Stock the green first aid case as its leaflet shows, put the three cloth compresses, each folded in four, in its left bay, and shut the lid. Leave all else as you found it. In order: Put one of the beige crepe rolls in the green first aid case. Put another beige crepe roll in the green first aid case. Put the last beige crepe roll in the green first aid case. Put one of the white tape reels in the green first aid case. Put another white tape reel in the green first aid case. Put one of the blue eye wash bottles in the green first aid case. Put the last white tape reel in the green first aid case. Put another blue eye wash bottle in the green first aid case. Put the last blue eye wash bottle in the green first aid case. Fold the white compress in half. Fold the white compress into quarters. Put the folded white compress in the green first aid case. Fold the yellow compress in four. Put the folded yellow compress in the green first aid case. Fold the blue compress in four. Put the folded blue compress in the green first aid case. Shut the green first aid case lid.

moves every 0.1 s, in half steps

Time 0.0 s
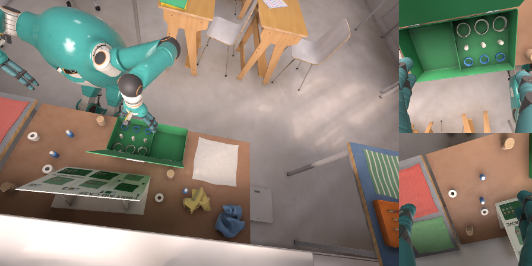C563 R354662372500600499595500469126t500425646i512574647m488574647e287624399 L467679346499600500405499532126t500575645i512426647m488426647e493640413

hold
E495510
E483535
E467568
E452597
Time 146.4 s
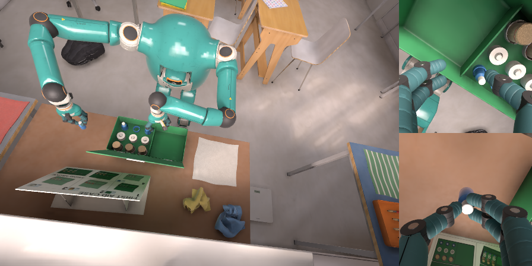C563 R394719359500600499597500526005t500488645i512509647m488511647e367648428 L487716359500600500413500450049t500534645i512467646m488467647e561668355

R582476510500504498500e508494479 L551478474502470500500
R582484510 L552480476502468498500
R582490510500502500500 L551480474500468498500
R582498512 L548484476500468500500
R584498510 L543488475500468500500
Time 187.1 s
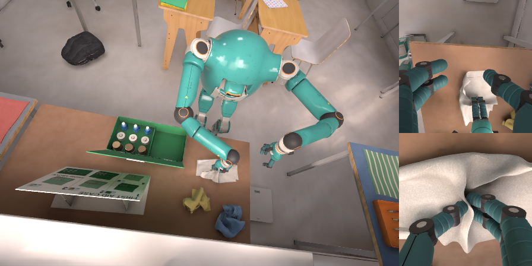C563 R575752319501600500600499496000t500494646i512509647m488511647e515687364 L625712326500600500489500401046t500532645i512469647m488469646e690662361

Ri500493499m500493499
Ri500496499
Ri500498499m500494499
R494508503i500497499m500498499
Rt500508496i500492497m500494497
Rt500514493i500487495m500489495
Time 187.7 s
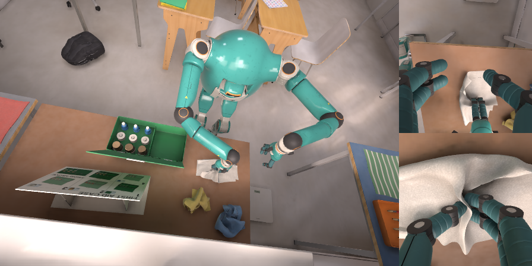C563 R575752319501600500600499496000t500494646i512507647m488508647e515687364 L625712326500600500489500401046t500532645i512469647m488469646e690662361

R496508500t500519490i500484492m500486493 L500500500
R496508500
Ri500485493
R498510500
hold
hold
R498508500
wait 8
Rt500515492i500487494m500489495
Rt500501497i500501498m500501498
Rt500481500i500519500m500518500
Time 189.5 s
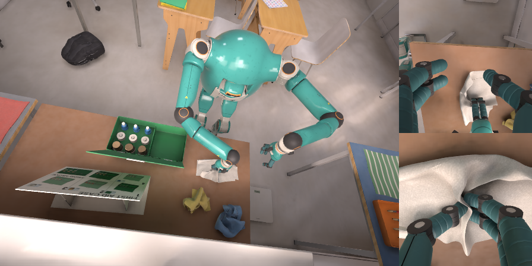C563 R575752319500600500600500496000t500494645i512506647m488507646e515687364 L625712326500600500489500401046t500532645i512469647m488469646e691662361

Rt500476500i500526500m500521500
Rt500471501i500529501m500527501
R498506502t500474500i500526500m500525501
Rt500480499i500521499m500521500
Rt500486499i500516499m500516500
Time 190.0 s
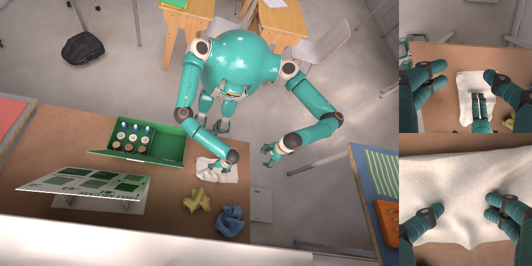C563 R574753319500600500600500496057t500461645i512536645m488534645e514687364 L625712326500600500489500401046t500532645i512469647m488469646e690662361

Ri500510500m500510501
Rt500509500i500494501m500496501
Rt500518499i500485500m500488500
Rt500523498i500480499m500484499
hold
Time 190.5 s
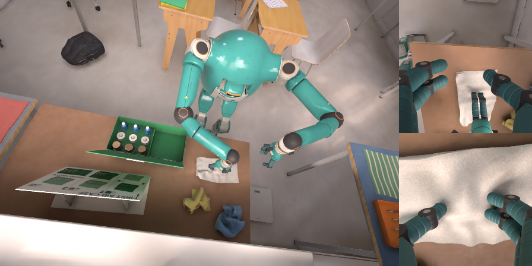C563 R575753319501600500600499496043t500471644i512532645m488530645e515687364 L625712326500600500490500401046t500532645i512469647m488469646e691662361

Rt500510499i500488499m500489499
Rt500503500m500493500
Rt500500502i500496501m500496501
Rt500498502i500499501
Rt500498501i500500501m500499501
Rt500498501m500499501
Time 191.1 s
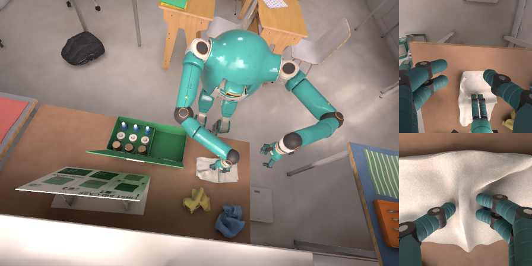C563 R575753319501600500600499496025t500478644i512521645m488521645e515687364 L625712326500600500489500401046t500532645i512469647m488469646e691661361

Rt500495501i500503501m500503501
Rt500488502i500511502m500511502
Rt500482501i500518501m500519501
Rt500482501i500519501m500520501
Rt500485500i500518500m500520500
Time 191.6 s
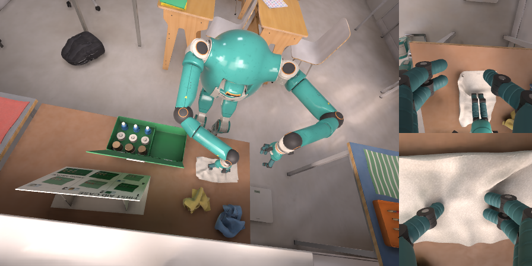C563 R574752319500600500600500496055t500461646i512534646m488533646e514687364 L625712326500600500489500401046t500532645i512469647m488469646e690662361

Rt500490499i500515500m500517500
Rt500493499i500513500m500515500
Rt500499500i500511500m500513500
Ri500506501m500507501
R502504500t500506501i500496501m500496501
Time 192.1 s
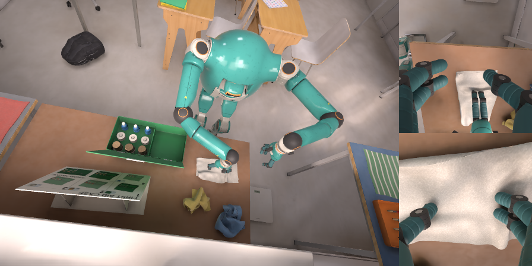C563 R574753319501600500600499496073t500455645i512545646m488545646e514687364 L625712326500600500489500401046t500532645i512469647m488469646e691662361

R502502500t500510500i500489501m500489501
Rt500516498i500485499m500485499
Ri500486499m500486499
Rt500508499i500490499m500489499
Ri500493500m500493500
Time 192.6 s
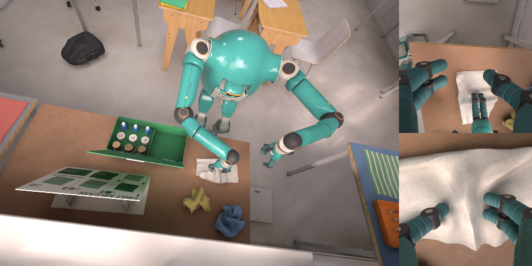C563 R575753319501600500600499496042t500471644i512530646m488529645e515687364 L625712326500600500489500401046t500532645i512469647m488469646e691662361

Rt500501501i500496500
R498502500t500500501m500497501
hold
R498500500i500498500 Lt500498500i500502500m500502500
R498494500 L498502500t500497500
R498484500 L496504500t500499500m500501500
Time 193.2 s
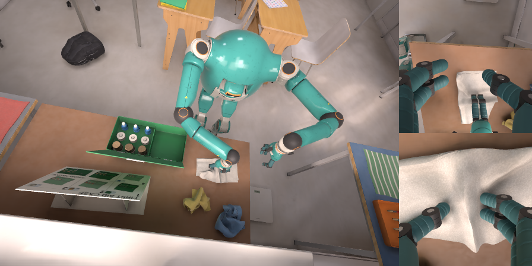C563 R574752319500600500600500496038t500471645i512526646m488526646e514687364 L625712326500600500489500401043t500530645i512470647m488470646e690662361

R500466500t500499501i500503501m500503501 L492506503t500497500i500503500m500502500
R500450502500498500500i500503501 L487510506t500501500i500501500m500501500
R496452504500490500500m500503500 L485512506500498500500t500501500
R489466507500480500500 L482514504t500501500
R485480510500472500500 L480514504
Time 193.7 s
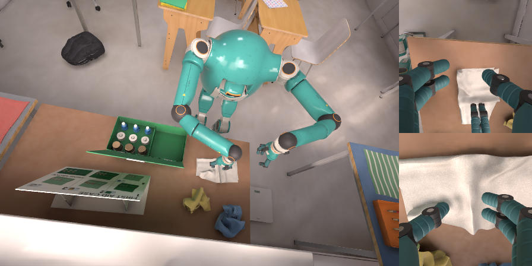C563 R573741320500600500600500506042t500470646i512529647m488529647e511682363 L621715327500600500490500400042t500530645i512472647m488471646e688663360

R483488512502468500500 L483514506
R481492512502466500500 L483514506
R481494512500466500500 L483514506500498500500
R481494512500466500500 L483514506
R482494514502466500500 L481514506
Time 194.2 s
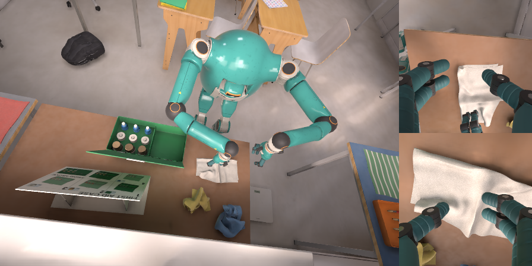C563 R568739323500600500593500538042t500470646i512529647m488529647e505681364 L616719329501600500491500400042t500530645i512472647m488471646e685666358

R482494514502466500500 L480514504
R481494512500466500500 L482514504
R481494512500466500500 L483514506500498502500e491500495
R481494512500466500500 L483514506e489502495
R482494514502466500500 L482514504
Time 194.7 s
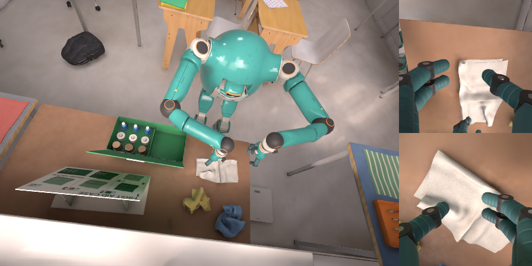C563 R563737327500600500576500566042t500470646i512529647m488529647e499679366 L611723330500600500492500400042t500530645i512472647m488471646e682667356

R481494512502466500500 L482514504
R483494512500466500500 L483514506
R481492512500468500500 L483514506500498500500
R482492514500466500500 L483514506
R482492514500466500500e479486507 L483514506
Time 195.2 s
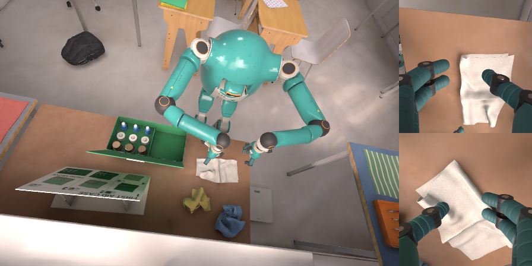C563 R557735331500600500551500586042t500470646i512529647m488529647e493677368 L606727331500600500493500400042t500530645i512472647m488471646e678670354

R481494512502466500500e479484507 L482514504500498500500
R481494512502466500500 L483514506
R483492512500466500500 L483514506
R483492512500468500500 L483514506
R483494512500470500500 L482512504
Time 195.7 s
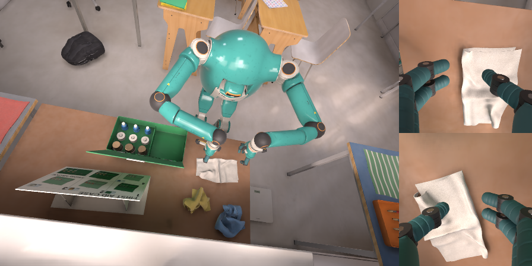C563 R552733334500600500521500598042t500470646i512529647m488529647e487674370 L601731333500600501494501400042t500530645i512472647m488471646e674673353

R483496512502470500500 L484512504500498500500
R487496510502478500500 L488508503
R493496505500486500500 L492506503
R498498502
R498500500500498500500
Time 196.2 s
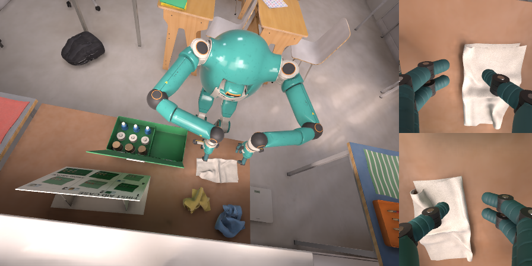C563 R550732336500600500506500600042t500470646i512529647m488529647e484673372 L599732333500600501495501400042t500530645i512472647m488471646e671675352

hold
R500500500
Rt500503500i500497500m500498500 Lt500498500i500503500m500502500
R502504496t500504499 L500504498i500502500m500501500
R501510492500498500500t500502500i500498500 L498512498t500491498i500507499m500506499
R500522484500496500500t500504499i500497499m500497499 L498524496498496500500t500499500i500501500m500500501
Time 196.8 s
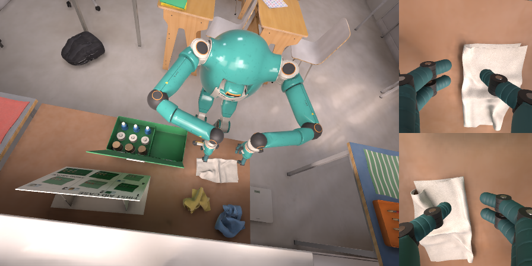C563 R550734334500600500505500600037t500473645i512526647m488527646e484673371 L599734333500600500495500400033t500525645i512476646m488474646e671675352

R501532476500496500500t500500501i500499500m500498500 L497534494498494500500t500493499i500506499m500506499
R503542473500496500500t500499500m500499500 L496544496500496500500t500501501i500499500m500500501
R501546476500494500500t500499500i500501500 L496548496500496500500t500501501
R500548482 L498546496
R501544488 L500542498
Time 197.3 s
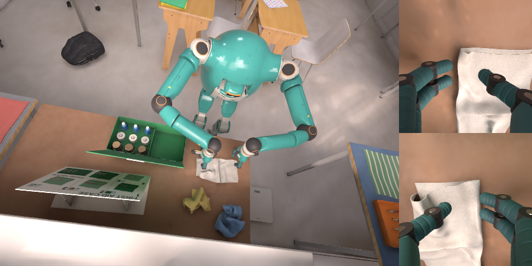C563 R551746328500600500501500600036t500473645i512526646m488526646e489679370 L598746332500600500499500400033t500526646i512476646m488475647e670681353

R501536494 L500534500
R500524498 L500520500
R500512500 L500510500
hold
hold
hold
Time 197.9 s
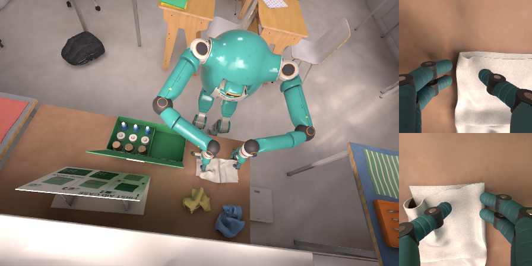C563 R551750328500600500501500600036t500473645i512526646m488526646e490682370 L598750332500600500499500400034t500526646i512475646m488475647e669684354

L500500500
R500502500 L500502500
R500506500 L500506500
R500506500 L500508500
R500506500 L500506500
R500506500 L500506500
